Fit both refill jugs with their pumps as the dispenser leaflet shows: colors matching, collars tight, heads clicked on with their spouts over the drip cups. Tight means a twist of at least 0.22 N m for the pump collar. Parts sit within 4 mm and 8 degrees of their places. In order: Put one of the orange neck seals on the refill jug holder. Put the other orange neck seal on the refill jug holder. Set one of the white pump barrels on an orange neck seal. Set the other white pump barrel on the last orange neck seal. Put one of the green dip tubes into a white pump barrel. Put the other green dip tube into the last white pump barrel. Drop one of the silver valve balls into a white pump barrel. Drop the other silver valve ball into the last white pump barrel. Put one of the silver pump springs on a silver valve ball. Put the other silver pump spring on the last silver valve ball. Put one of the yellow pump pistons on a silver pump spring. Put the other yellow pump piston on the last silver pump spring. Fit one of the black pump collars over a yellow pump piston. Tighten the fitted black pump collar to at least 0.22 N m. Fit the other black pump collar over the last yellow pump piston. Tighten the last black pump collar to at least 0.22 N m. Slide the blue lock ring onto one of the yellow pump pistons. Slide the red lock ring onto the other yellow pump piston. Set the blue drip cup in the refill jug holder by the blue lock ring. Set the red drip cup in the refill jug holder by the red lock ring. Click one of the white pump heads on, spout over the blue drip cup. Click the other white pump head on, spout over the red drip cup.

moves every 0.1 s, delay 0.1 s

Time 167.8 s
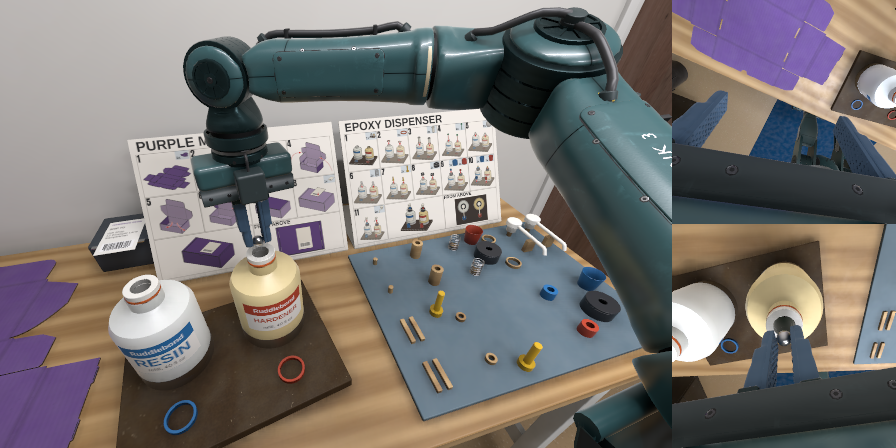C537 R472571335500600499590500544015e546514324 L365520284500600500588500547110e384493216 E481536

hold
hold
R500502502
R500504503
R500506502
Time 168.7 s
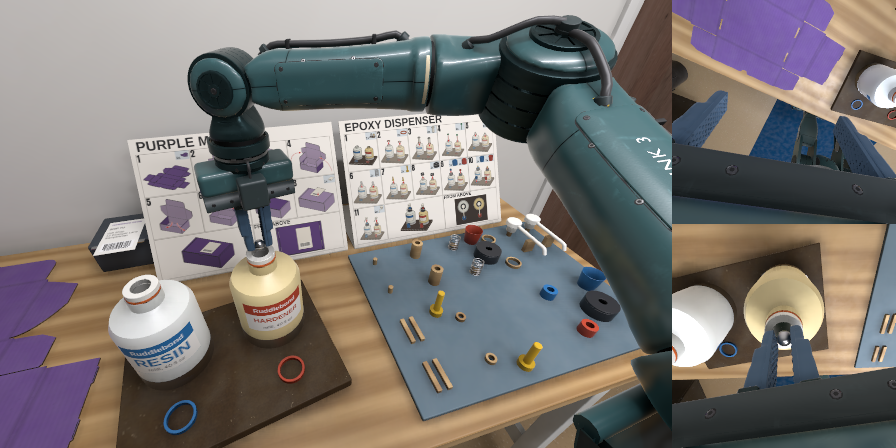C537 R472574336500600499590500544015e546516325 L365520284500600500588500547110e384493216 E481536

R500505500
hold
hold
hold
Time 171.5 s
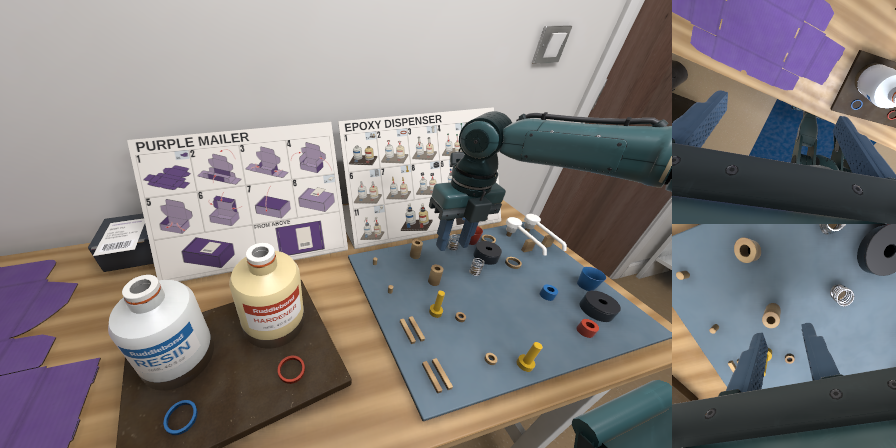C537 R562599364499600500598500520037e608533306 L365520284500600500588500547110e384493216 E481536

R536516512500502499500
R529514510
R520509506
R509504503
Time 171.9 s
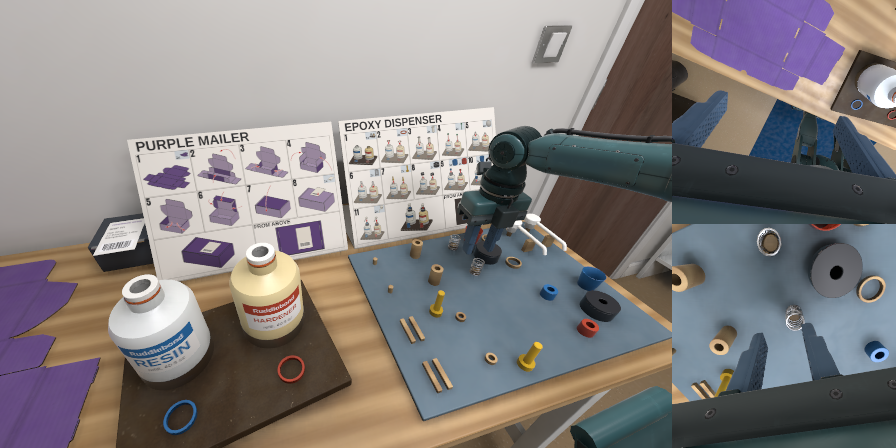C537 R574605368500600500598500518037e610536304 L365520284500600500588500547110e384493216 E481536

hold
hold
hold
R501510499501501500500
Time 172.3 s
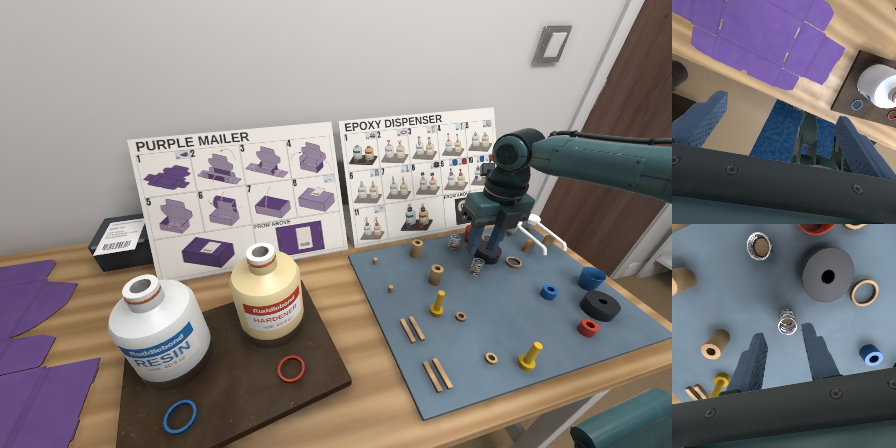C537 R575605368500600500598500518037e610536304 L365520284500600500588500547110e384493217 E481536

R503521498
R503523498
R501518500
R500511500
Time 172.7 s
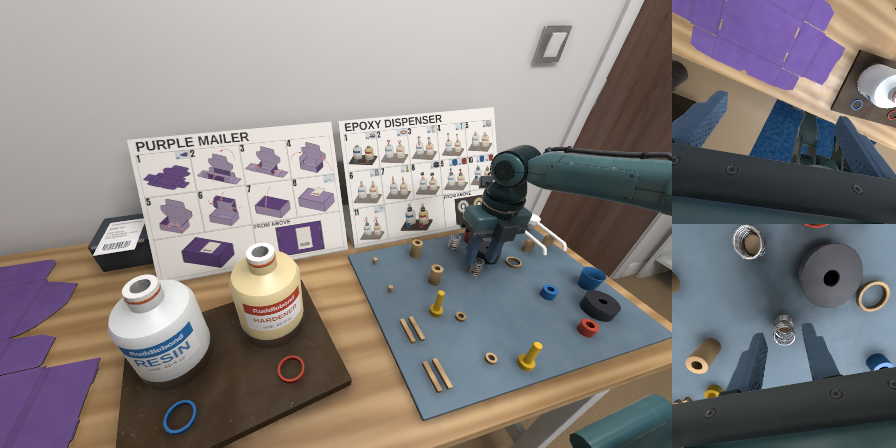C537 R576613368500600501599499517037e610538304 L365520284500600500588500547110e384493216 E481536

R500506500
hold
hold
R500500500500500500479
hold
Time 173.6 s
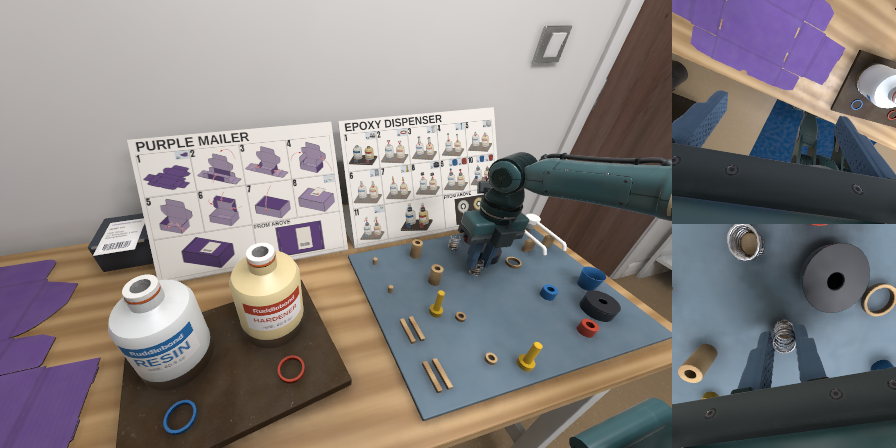C537 R576615368500600501599499517022e610539304 L365520284500600500588500547110e384493216 E481536

hold
R500500500500500500490
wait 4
R498486499
R494473497e502491497
R481469493500498500500e500489499
R468471488500496500500e497490502
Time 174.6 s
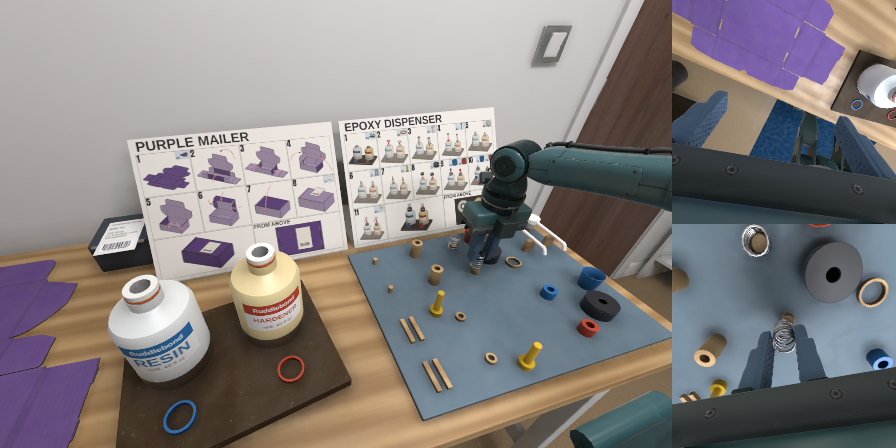C537 R572606367500600501598499518022e611536304 L365520284500600500588500547110e384493217 E481536

R459473486499496500500
R456475484499496500500
R454477483499496500500
R453478483500496500500
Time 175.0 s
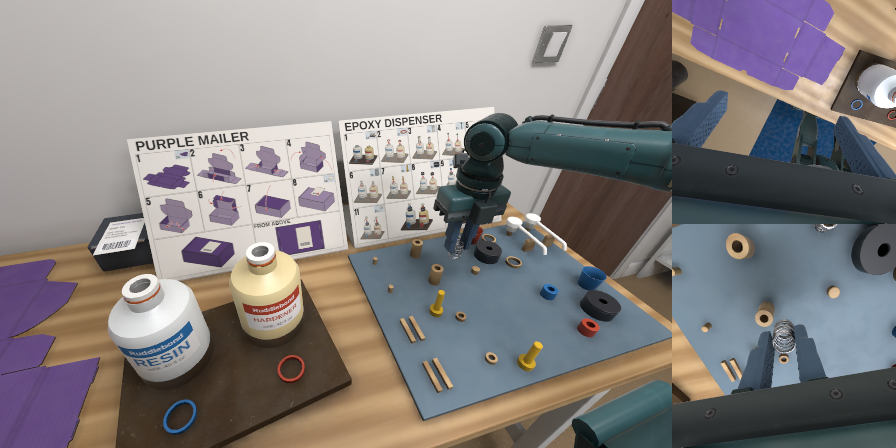C537 R556596361501600501597499524022e608533306 L365519284500600500588500547110e384493217 E481536

R453479484500496500500e480484515
R453479483499496500500
R453479483499496501500
R453479484500496501500
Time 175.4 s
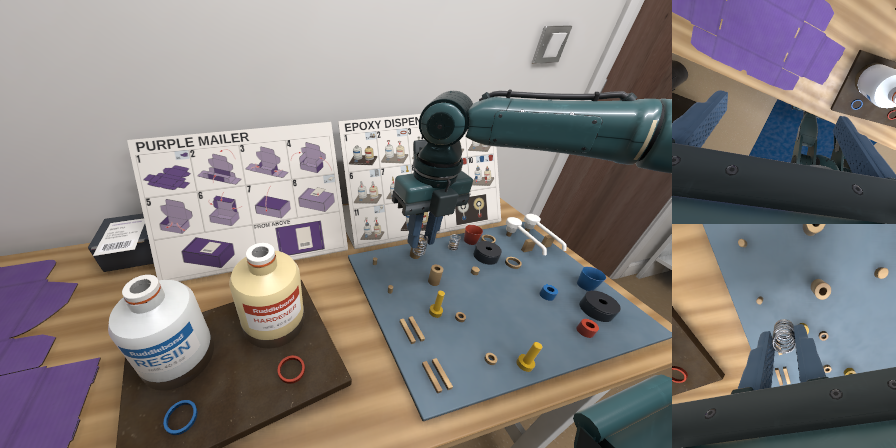C537 R533586353500600501595499530022e597526314 L365520284500600500588500547110e384493217 E481536

R453479484500496500500
R452479483500496500500e467483514
R453479483500496501500e465482512
R453479483499496501500e464484510
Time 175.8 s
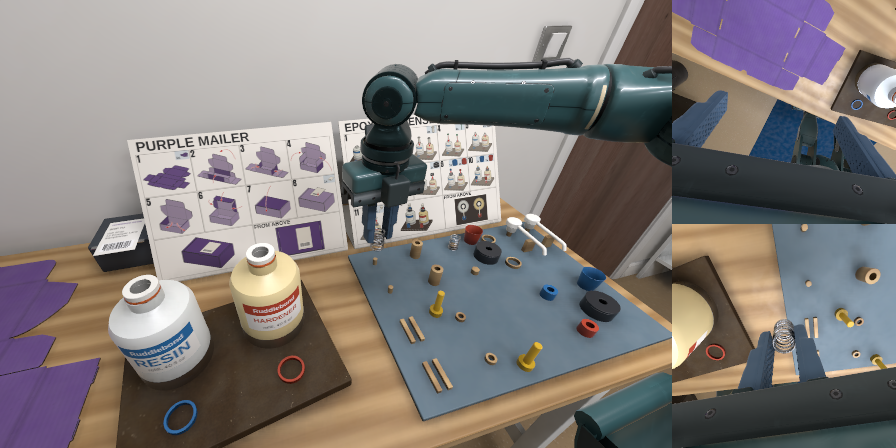C537 R515578346500600501594499535022e586521319 L365520284500600500588500547110e384493216 E481536

R453480483499496501500e461486509
R452481483500495500500e459487507
R451484483500495500500e457488505
R450486483500496501500e456490503
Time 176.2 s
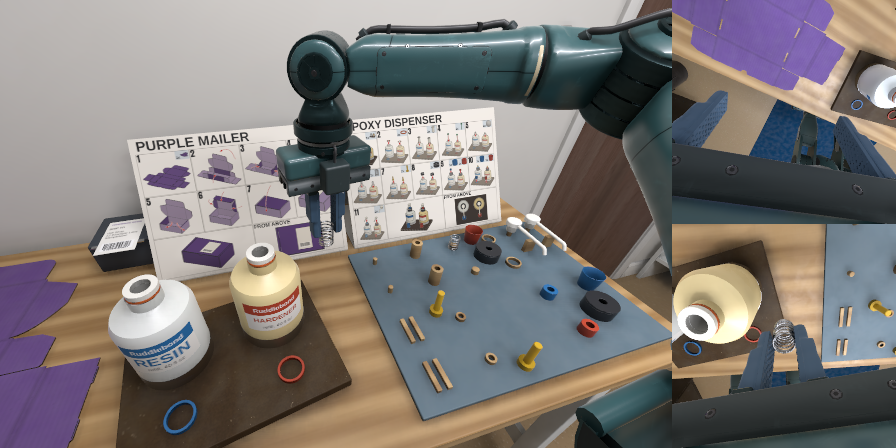C537 R494569339500600500591500541022e569514323 L365520284500600500588500547110e384493216 E481536

R450490483500496501500e455492501
R450494482500496501500e453495499
R449497482500496501500e452498496
R449498482500496501500e451499493
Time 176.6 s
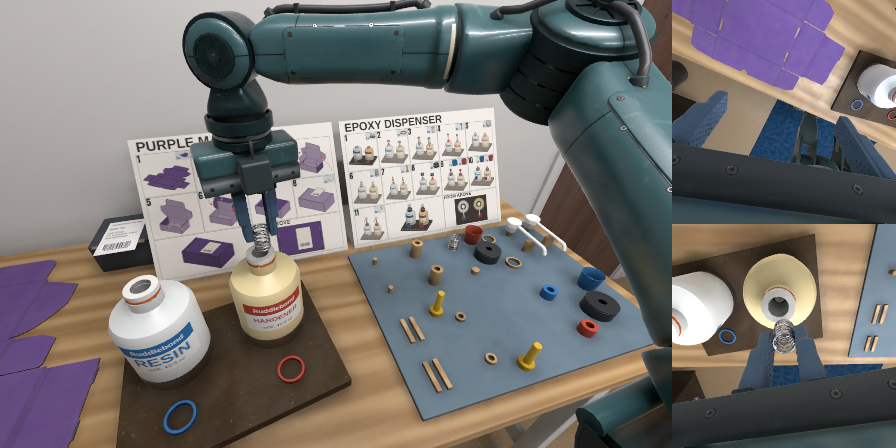C537 R472565331500600500588501547022e549510323 L365520284500600500588500547110e384493216 E481536

R449500482500496500500e450502490
R449501483500496500500e450505487
R453502484e454506485
R458503485500499501500e460507484
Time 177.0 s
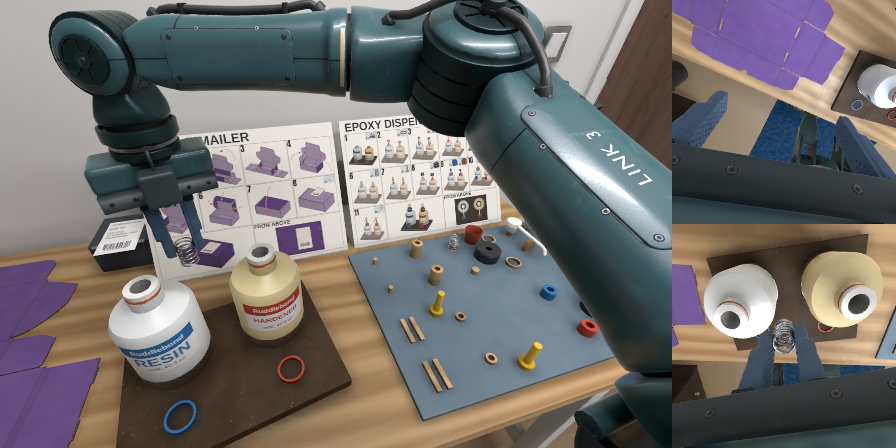C537 R447565323500600499586500552022e522512317 L365520284500600500588500547110e384493216 E481536

R467504488e469506485
R476505492e477505488
R487503497
hold
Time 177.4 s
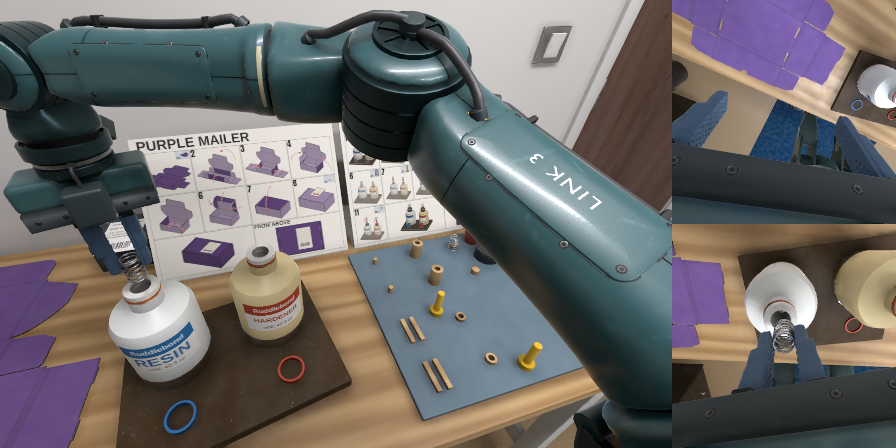C537 R436567319499600499585501552022e512514312 L365520284500600500588500547110e384493216 E481536

R500500500
hold
R500500500
R500502501
R500504502499500500500
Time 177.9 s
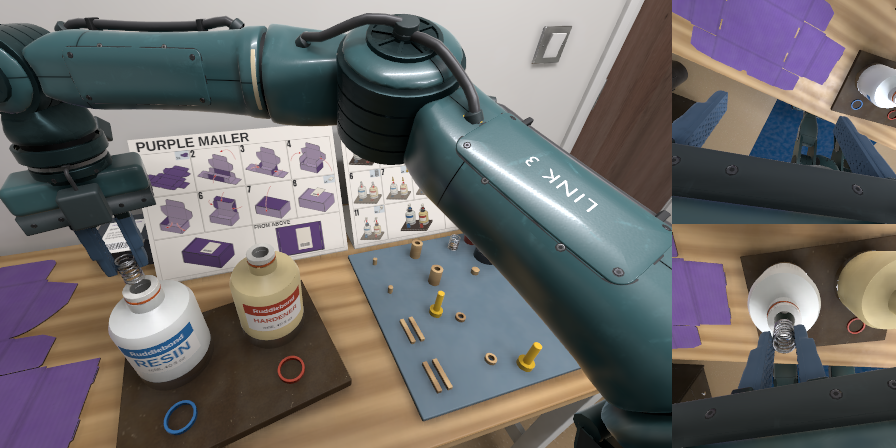C537 R436567319499600499585501552022e511514312 L365520284500600500588500547110e384493216 E481536

R500506502
R500506500
R500504500
R501503500
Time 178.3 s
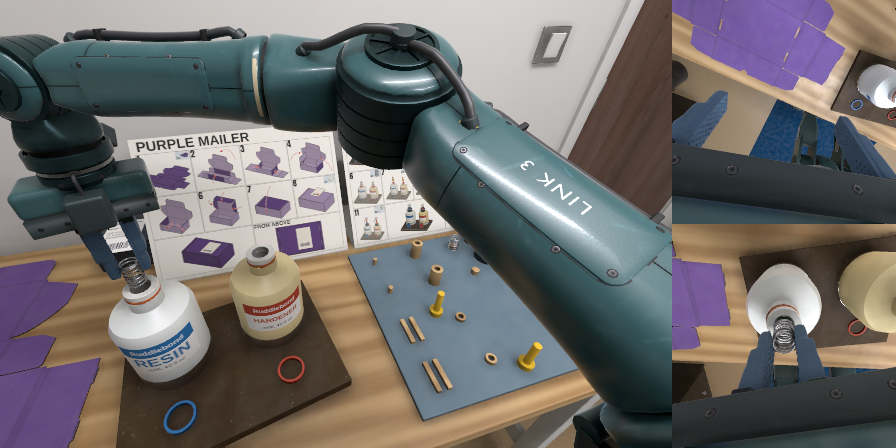C537 R436569319499600498585502552022e511516312 L365520284500600500588500547110e384493216 E481536

R501503500
R500503500
R500503500
R500504500
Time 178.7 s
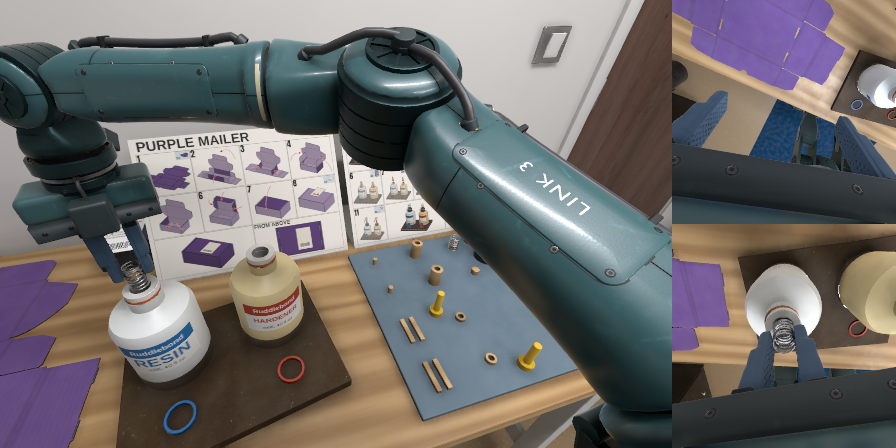C537 R436570319499600499585502552022e511516313 L365520284500600500588500547110e384493216 E481536

R500505500
R500505500
R500505500
R500505500
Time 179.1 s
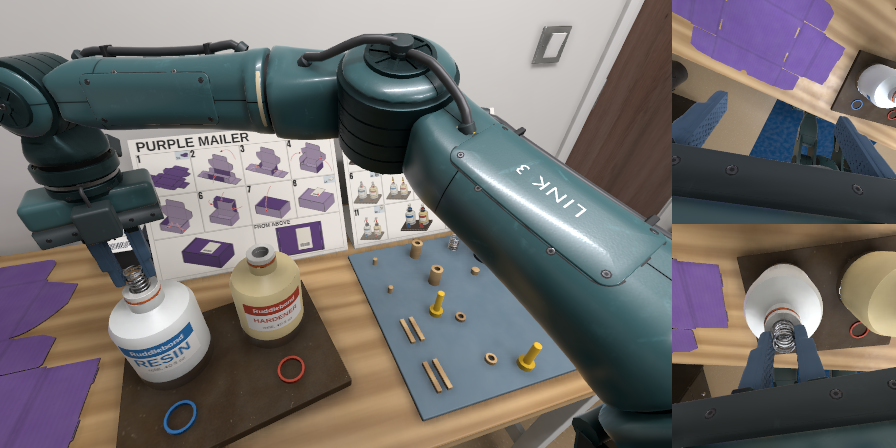C537 R436573319499600499585501552022e511518313 L365520284500600500588500547110e384493216 E481536

R500505500
R500504500
R500503500
R500501500
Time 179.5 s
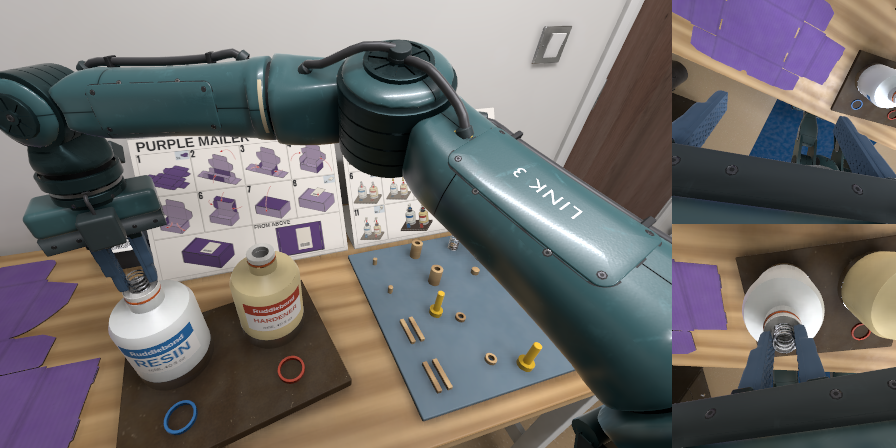C537 R436575319499600499585502552022e511518313 L365520284500600500588500547110e384493216 E481536

hold
hold
R500500500500500500511
hold
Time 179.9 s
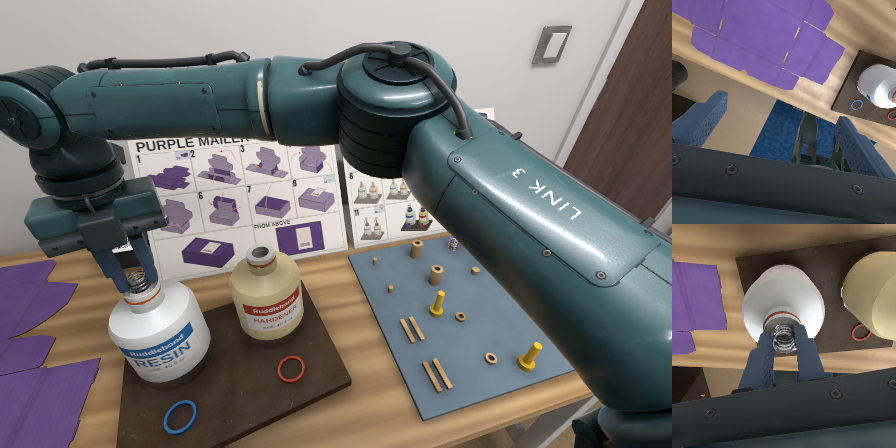C537 R436575319499600499585501552026e511518313 L365520284500600500588500547110e384493216 E481536

hold
hold
R503494501
R508485504
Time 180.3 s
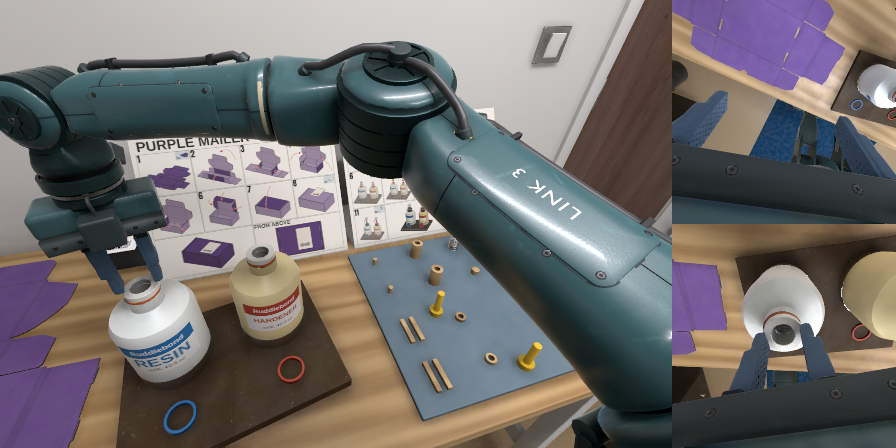C537 R436575319499600499585501552033e511518313 L365520284500600500588500547110e384493216 E481536

R518483510500501500500
R532490517500503500500e531489513
R542497522500504500500e541492517
R546499524500504500500e545494516
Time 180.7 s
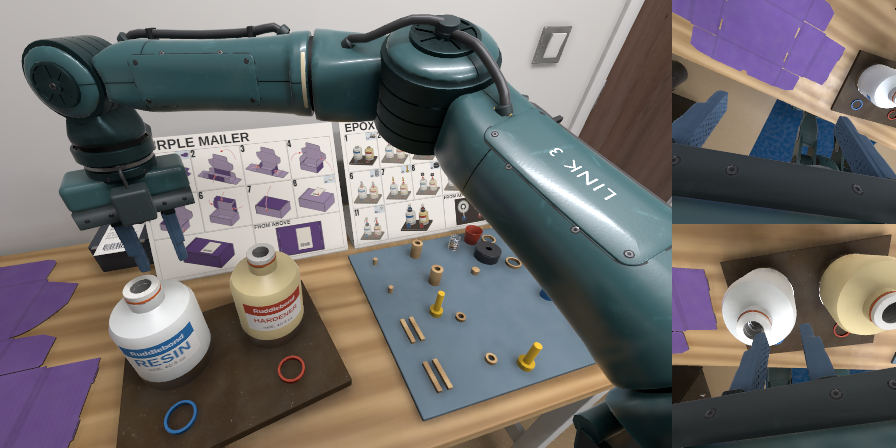C537 R446569325499600499587501550033e519515317 L365520284500600500588500547110e384493216 E481536

R547500524500503500500
R547500525500503499500
R547501525500504499500
R547503524500504499500e542500505
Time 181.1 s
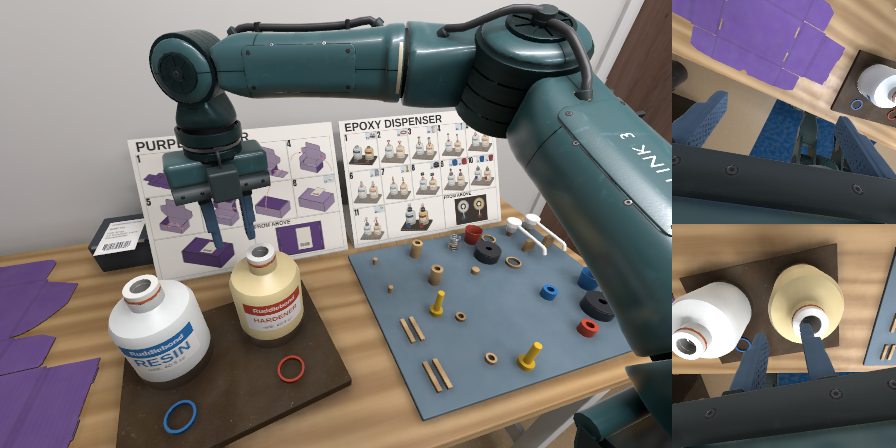C537 R469569337499600499590501544033e544514324 L365520284500600500588500547110e384493216 E481536

R547505524500504500503e542500502
R546506524500504500500
R546509525500504499500
R546513524500504499500
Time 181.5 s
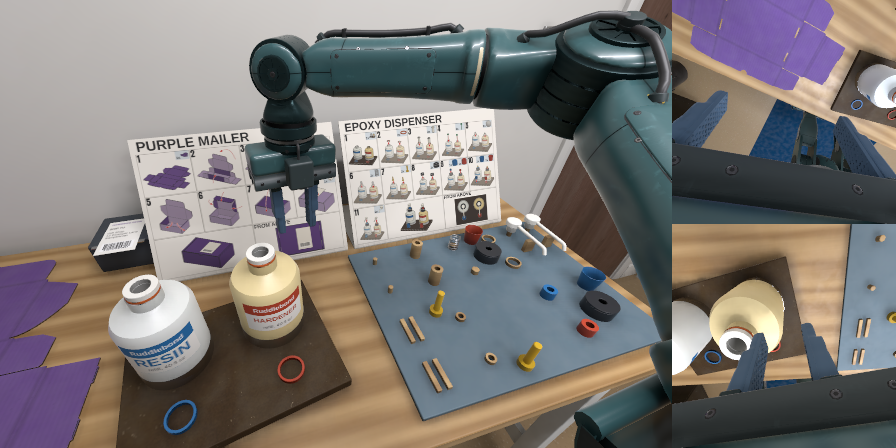C537 R487572346499600499592501539036e558514325 L365520284500600500588500547110e384493216 E481536

R545515524500504499500
R544516523500503500500e532509495
R544517523501503500500
R544518523501504500500
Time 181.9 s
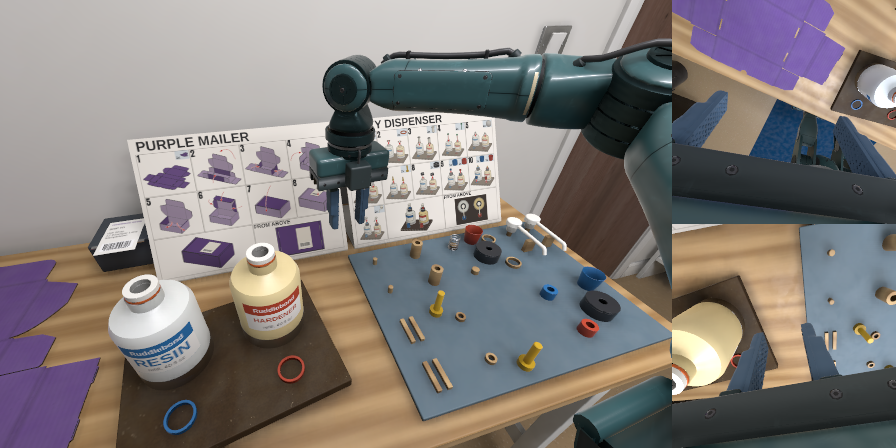C537 R510579358499600500594501534036e576520323 L365520284500600500588500547110e384493216 E481536

R544519523500504499500
R544518524500504499500
R544518524500504500500e520509493
R544518523501504500500e518508493
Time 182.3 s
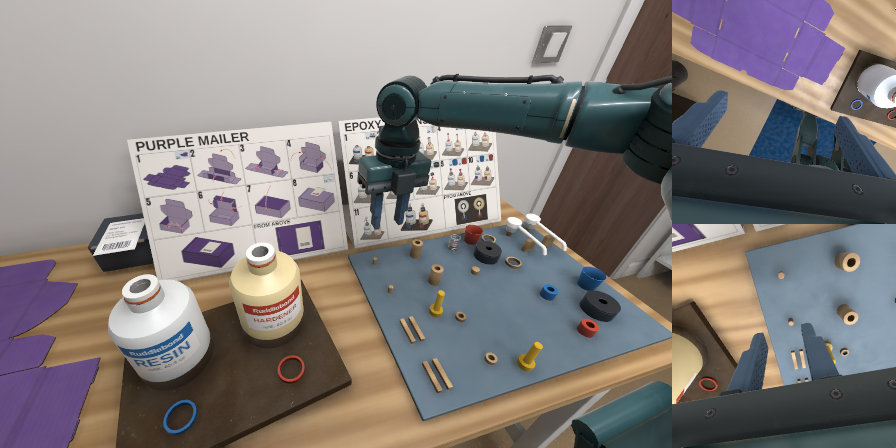C537 R529587368500600500596501528036e587526320 L365520284500600500588500547110e384493216 E481536

R544518523501504500500e516511494
R544518523500504500500e513511495
R543518524501503500500e510510496
R543519523501503499500e507510497
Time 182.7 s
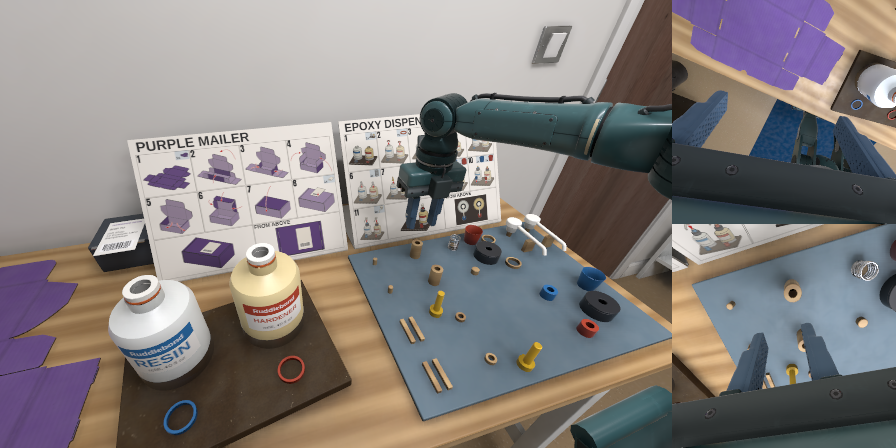C537 R548596378499600500597501523036e593531318 L365520284500600500588500547110e384493216 E481536

R542519521500503499500e504511499
R538517520500502500500e501510501
R531515517501501500500e499507502
R524512513
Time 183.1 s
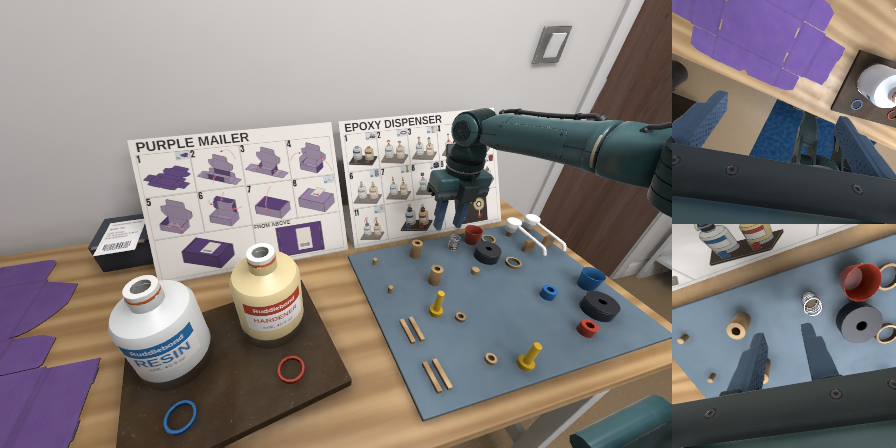C537 R564602385500600500598500520036e593534318 L365520284500600500588500547110e384493216 E481536

R515508509
R507503504
hold
hold
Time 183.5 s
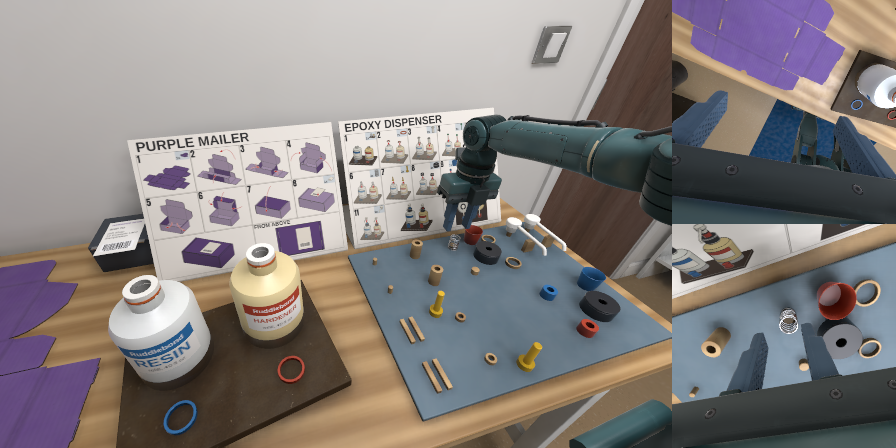C537 R570605388500600500598500520036e593536318 L365520284500600500588500547110e384493216 E481536

hold
R500502500500507500500
R501503500500513500500
R502504500500515500500
R502505500500515500500
